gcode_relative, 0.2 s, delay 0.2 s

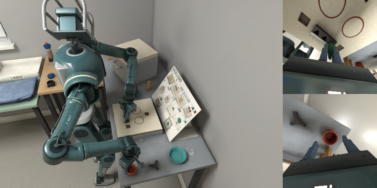R 225 -484 75, 1 0 -100, -76 -66 -1, 78. L 251 -168 99, -17 -11 -98, 50 -86 1, 14. Base. Camera 176 -957 1038, 16 71 -69, 98 -21 0

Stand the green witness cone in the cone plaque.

T2 G91 G1 X0.0 Y0.3 Z-7.1 A0.0 B0.0 C0.0 S9.4
